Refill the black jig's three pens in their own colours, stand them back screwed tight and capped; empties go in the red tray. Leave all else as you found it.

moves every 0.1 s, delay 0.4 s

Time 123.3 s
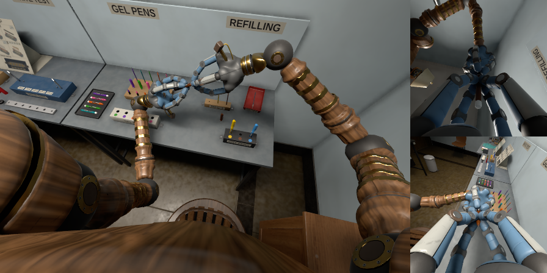C561 R490612370414549514534536587005t500487679i513500679m500512679r488500678e625619301 L476620372583446487555579525006t500513678i513500678m500487679r486500679e437672279

R501499499539477493500 L499499499461522506500
R501499498539477494500e499500501 L500500499461523506500
R501499499539478494500 L500499499461523506500
R501499499539478494500 L499499499461522506500
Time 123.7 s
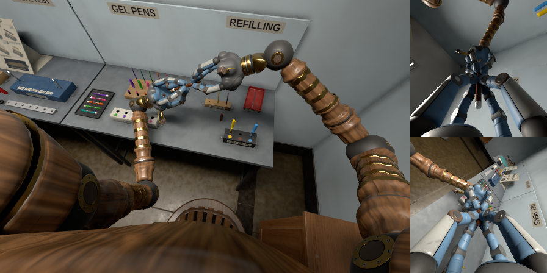C561 R490612370414549514502476597005t500487678i512500679m500512678r488500678e625619302 L476620372584447491544579457006t500513678i513500678m500487679r486500679e437673278

R500499498539477494500e500498501 L499499499461522506500
R500499498540477493500 L500500499461523506500
R501499499540478493500 L500499499461523506500
R501499499539478494500e501499501 L500499499461522506500e494499504
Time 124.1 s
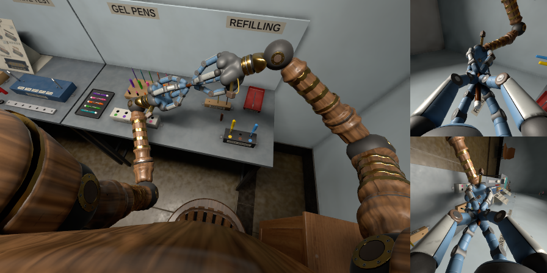C561 R490612370414549514469428562005t500487678i512500679m500512678r488500678e625619301 L476620372586450492514539409006t500513678i513500678m500487679r486500679e436673277

R501499499539478494500 L499499499461522506500
R500499498539478494500i489498494 L499499499461522506500t499493496i490500495m500511494
R500498498539477494500e500499501 L500499499461523506500
R501499499540477494500 L500500499460523506500
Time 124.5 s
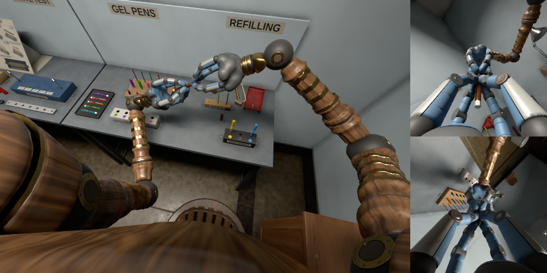C561 R490612370414549513449415488005t500487678i512500679m500512678r488500678e626619302 L476620372588454491476473407006t500513678i513500678m500487679r486500679e435672279

R501499499540478494500e501499500 L500500499460522506500
R501499499539478494500 L500499499461522506500
R501498499539478494500 L500499499461522506500
R500499499539478494500e500499500 L500500499461523506500
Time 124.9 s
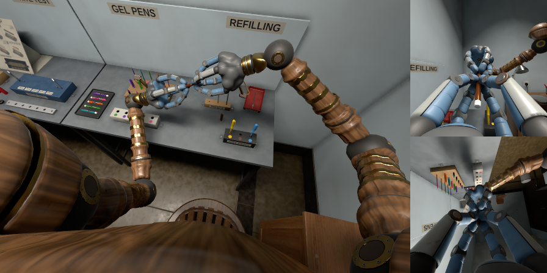C561 R490612370414549513456440433005t500487678i512500679m500512678r488500678e626619302 L476620372589455488456429445007t500513678i513500679m500487679r486500678e434672281

R500499498540478494500 L499500499461523506500
R501499498538479494500 L499499499464521506500
R501499499533481495500e500499501 L500499498468519506500
R501498499523486496500 L501499498477513504500
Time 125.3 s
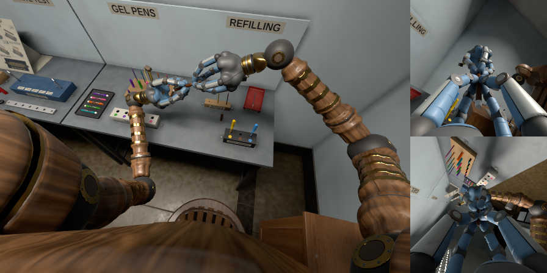C561 R490612370414549514486503401005t500487678i512500679m500512678r488500678e626618302 L476620372588455484458412520007t500513678i513500679m500487679r486500678e433671283

R503498498511494498500 L501500499489506502500
R503498498
R502498498 L500499499
hold
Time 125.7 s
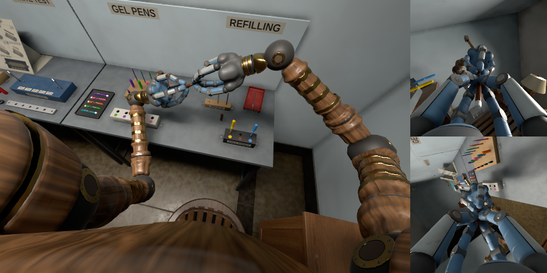C561 R490612370414549514513547413005t500487678i512500679m500512678r488500678e626618302 L476620372587454481476429566007t500513678i513499679m500487679r486500678e433671284

hold
hold
R506496498i488498493m502489494r509500495
R515491496
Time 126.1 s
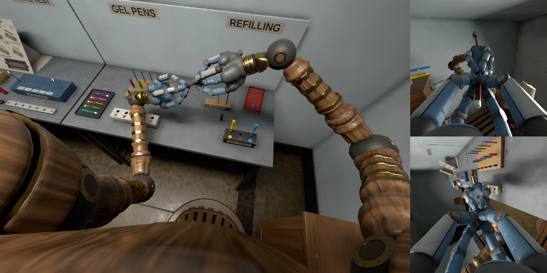C561 R491611370414549514516552416005t500487678i512500679m500512678r488500678e627618301 L476620372587454481479432570007t500513678i513499679m500487679r486500678e432671284

R526486494500501500500
R534486494498502499500e520491486
R538502498490506494500
R538523504481512488500
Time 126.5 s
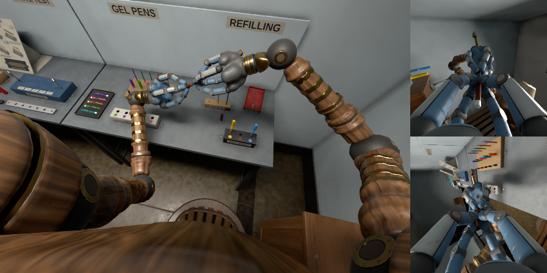C561 R493610370414549514516552416005t500487678i512499679m500512678r488500678e629618299 L476620372587454481479432570007t500513678i513499679m500487679r486500678e433671284

R533538509476516484500
R528546512475519482500e507471512
R526548512476521482500e503471515
R527548511478522481500e500474516
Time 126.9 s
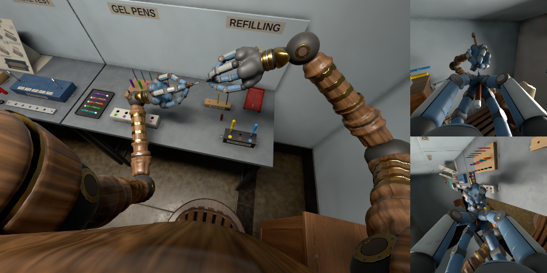C561 R508609369418556515512542410005t500487678i512499679m500511678r488500678e637611295 L476620372587454481479432570007t500513678i513499679m500487679r486500678e432671284

R527548511481524481500e495478518
R526548512483525480500e491483519 Lt499493496i489501494m499512493r511499494
R526548512485526480500e487485521
R526548512487527480500e484487522
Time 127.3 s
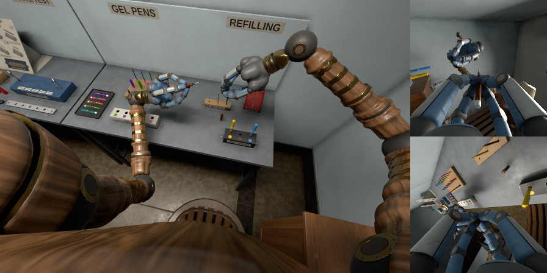C561 R522631374440579511489505401005t500487679i512499679m500511678r488500678e639600299 L476620372587454482479432570007t500513678i513499679m500487679r486500678e432671284

R526548511489528479500
R525548511491528479500
R521548509495524482500
R516545506497518486500e480509513
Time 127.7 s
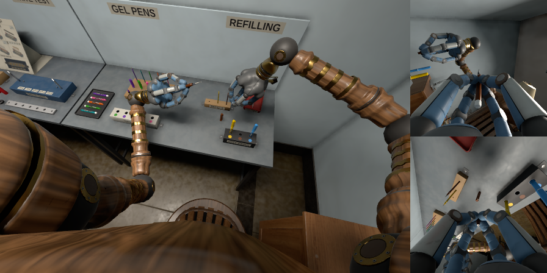C561 R535653379468595506450489414005t500487679i512499679m500511678r488500678e634594307 L476620372587454482479432570006t500513678i513500679m500487679r486500678e432671284

R509534503499511492500e486508508
R503521501
R501509499
R500502498
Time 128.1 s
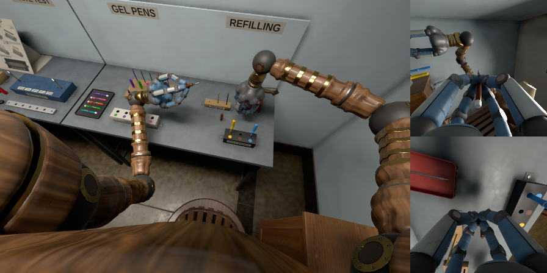C561 R547675384497600501419498441005t500487679i512499679m500511678r488500678e626596314 L476620372587454482479432570006t500513678i513500679m500487679r486500678e433671284

hold
R499500499500500499500
Lt499493496r511501494
hold
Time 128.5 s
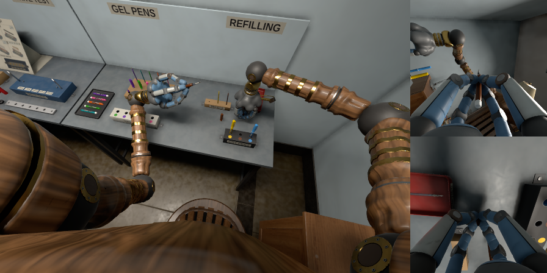C561 R549683385501600500416501446005t500487679i512499679m500511678r488500678e624598315 L476620372587454481479432570006t500513678i513500679m500487679r486500678e432671284

hold
R500502499
R500505499t500508496i488498493r508501496
R499507499500500499500
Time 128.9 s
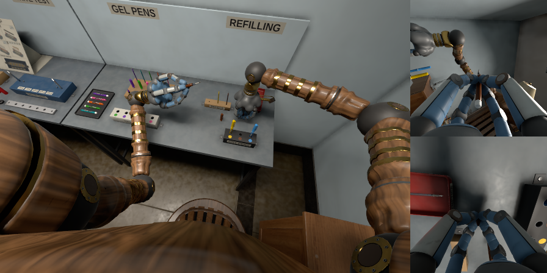C561 R549684385502600500416502446005t500487679i512499679m500511678r488500678e624598315 L476620372587454481479432570006t500513678i513500679m500488679r486500679e433671284

R499506499t500506497i491498495m501492496r506500497
R500503499t500502499i497499499m500497499r502500499
Rt500499500i501500500m500501500r499500500
Rt500498500i501500500
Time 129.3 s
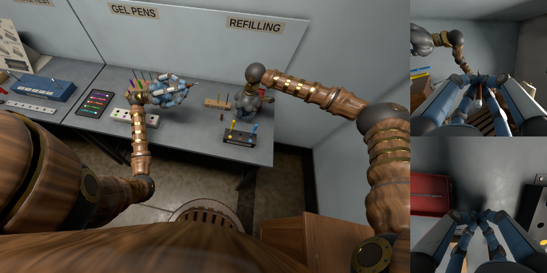C561 R549685385502600500416502446005t500487679i512499679m500511678r487500678e623599316 L476620372587454481479432570006t500513678i513500679m500488679r486501679e432671284

Ri502500499m500502499r498500499
Rt500498500i502500500m500502500r498500500 Lt499493496m500511494r511500494
Rt500496500i504500500m500504500r496500500
Rt500497500i504500500m500505500
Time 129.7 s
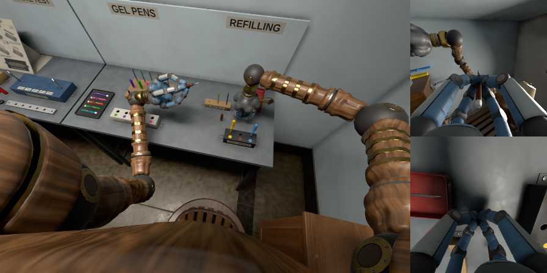C561 R548686385503600500416503446007t500486679i514499679m500513679r486500679e623599316 L476620372587454481479432570006t500513678i513500679m500488679r486501679e433671284

hold
hold
R500498499r499500501
R500491499
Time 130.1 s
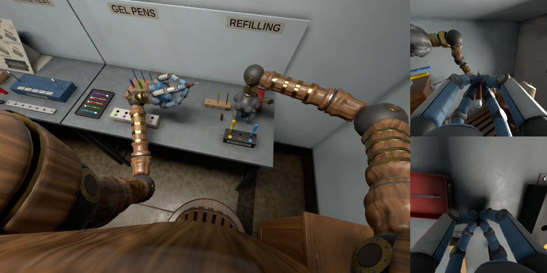C561 R549687385503600500416503446014t500482679i516499679m500516678r484500678e623599315 L476620372587454481479432570006t500514678i513500679m500488679r486501678e432671284

R499481499i501501500
R497465498500500502500
R493452496501501505500e510483499
R484448492502503512500e515489492
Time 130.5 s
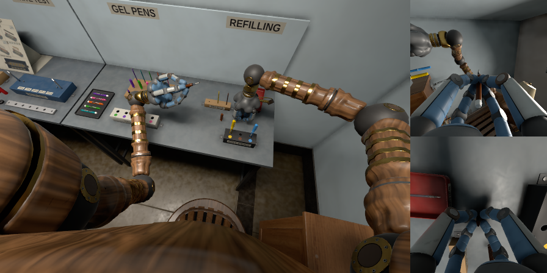C561 R549685385503600500416503446018t500481679i519499679m500519678r481500679e623599315 L476620372587454481479432570006t500514678i513500679m500488679r486501678e432671284

R475449488502504519500e518502484
R471450486502504523500e517511481
R470450486502504524500e514516480
R469450486502504524500e510519481
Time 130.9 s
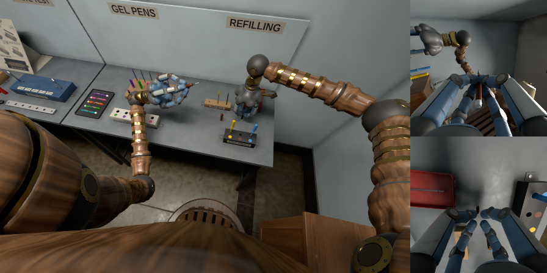C561 R544667383494600502415496448018t500481679i519500678m500519678r481500679e628593314 L476620372587453481478432570006t500514678i513500679m500488679r486501678e433671284

R469450486501503524500e507522482
R469451486501503525500e503525484
R468451487501503525500e500527485
R468451487500503525500e495529487
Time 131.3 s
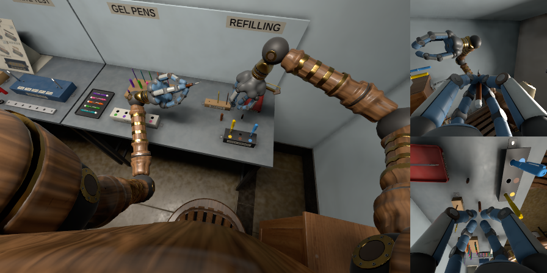C561 R532647379465594507417472452018t500481679i519500678m500519678r481500679e635598305 L476620372587454481479432570006t500514678i513500679m500488679r486501678e432671284

R468452486500503525500e492530488
R466457487500503523500e488530491
R466465490500502521500e484529495
R471481495500501514500
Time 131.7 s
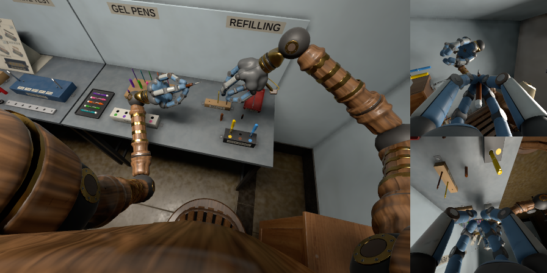C561 R515622372432573511431442456018t500481679i519500679m500519678r481500679e635608299 L476620372587454481479432570006t500514678i513500679m500488679r486501678e432671284

R479497499
R488502500500500503500
R496501499
hold
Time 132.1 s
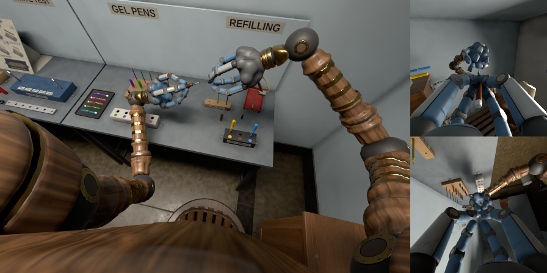C561 R503607369416552513447426457018t500481679i519500679m500519678r481500679e630618298 L476620372587454481479432570006t500514678i513500679m500488679r486501678e432671284

hold
R496502499
R490505500501500500500
R485509501501500501500
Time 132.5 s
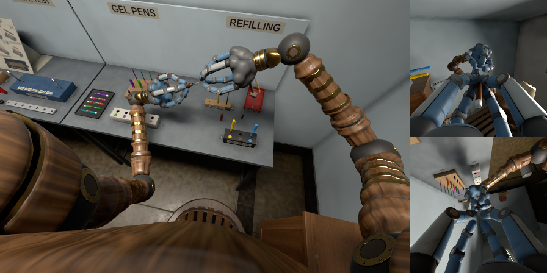C561 R498607369414549514450424458018t500481679i519500679m500519678r481500679e628620298 L476620372587454481479432570006t500514678i513500679m500488679r486501678e432671284

R483511501
R485509501501501501500
R489506500t500503500i498500501m500498501r503500500
R495503499t500505500i496500501m500496501r505500500
